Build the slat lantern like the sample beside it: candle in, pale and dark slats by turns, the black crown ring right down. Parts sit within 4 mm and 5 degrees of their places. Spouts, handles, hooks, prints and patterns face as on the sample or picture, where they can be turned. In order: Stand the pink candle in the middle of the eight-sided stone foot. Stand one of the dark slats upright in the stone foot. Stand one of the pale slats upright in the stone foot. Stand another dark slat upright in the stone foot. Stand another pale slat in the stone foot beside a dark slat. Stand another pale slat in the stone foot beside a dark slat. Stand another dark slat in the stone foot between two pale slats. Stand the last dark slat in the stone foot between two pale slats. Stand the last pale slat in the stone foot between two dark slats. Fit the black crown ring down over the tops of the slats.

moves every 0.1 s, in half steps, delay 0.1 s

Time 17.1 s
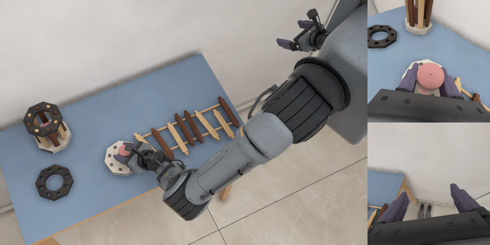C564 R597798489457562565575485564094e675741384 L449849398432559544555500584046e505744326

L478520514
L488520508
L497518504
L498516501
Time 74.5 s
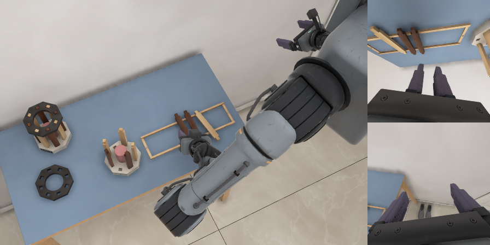C564 R597798489457562565575485564094e675741384 L507837409470568567405483474025e500735315

L532562511513472478500e547552530
L513554513507484487500
L502536513
L498520505499498498500
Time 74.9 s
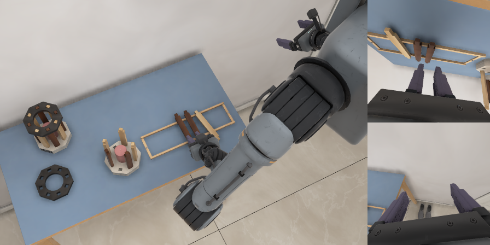C564 R597798489457562565575485564094e675741384 L513849412467566567410500456025e511747320

L498508501
L499502498500500500500
hold
hold
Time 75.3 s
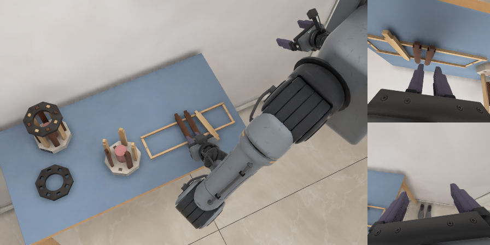C564 R597798489457562565575485564094e675741384 L513851412467566567410500456025e512748322

L499506503501500502500
L496514506504500503500
L496526511506500504500
L494536514508500503500
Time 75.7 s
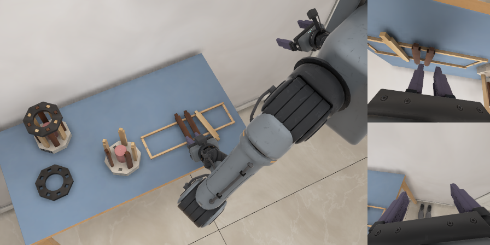C564 R597798489457562565575485564094e675741384 L512853413466564569410500456025e514749323

L495538516
L495534512
L495524507
L497516504
